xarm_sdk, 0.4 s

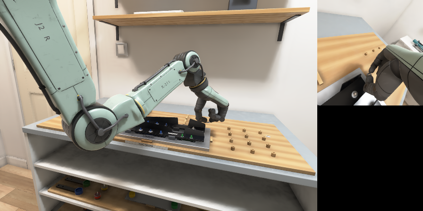R 636 -154 63, 7 8 -99, 72 -69 -1, 1, tips 22 41 129, 24 69 131, 8 53 85, -13 49 75. Base. Camera -8 -375 312, 78 56 -27, 59 -81 3
arm.set_servo_cartesian([636.3, -154.2, 62.5, -179.6, -6.4, 46.3])
arm.set_gripper_position(8)
arm.move_thumb(22.4, 40.6, 128.9)
arm.move_index(24.4, 68.9, 131.1)
arm.move_middle(8.1, 52.6, 84.6)
arm.move_ring(-13.3, 48.6, 75.5)
base.move(0.0, 0.0, 0.0)

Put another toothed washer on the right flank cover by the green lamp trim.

arm.set_servo_cartesian([543.6, -128.5, 61.3, -178.8, -5.5, 46.0])
arm.set_gripper_position(0)
arm.move_thumb(22.5, 41.6, 128.0)
arm.move_index(24.6, 67.2, 130.3)
arm.move_middle(8.0, 52.5, 84.7)
arm.move_ring(-13.4, 48.6, 76.0)
